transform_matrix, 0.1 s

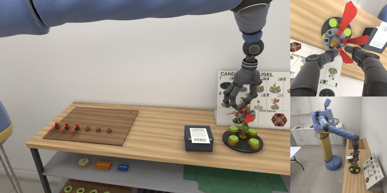R 866 -689 189, 4 4 -100, -56 83 1, 29, tips 0 -11 177, 15 27 176, -15 54 178. Base. Camera -92 -703 638, 80 43 -41, 45 -89 -5
matrix: -0.827 -0.561 0.040 0.866 -0.560 0.828 0.037 -0.689 -0.054 0.009 -0.998 0.189; gripper: 0.029; thumb: 0.000 -0.011 0.177; index: 0.015 0.027 0.176; middle: -0.015 0.054 0.178
base: 0.000 0.000 0.000

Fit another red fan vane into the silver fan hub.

matrix: -0.817 -0.576 0.038 0.863 -0.574 0.818 0.039 -0.680 -0.054 0.010 -0.998 0.216; gripper: 0.030; thumb: 0.000 -0.013 0.177
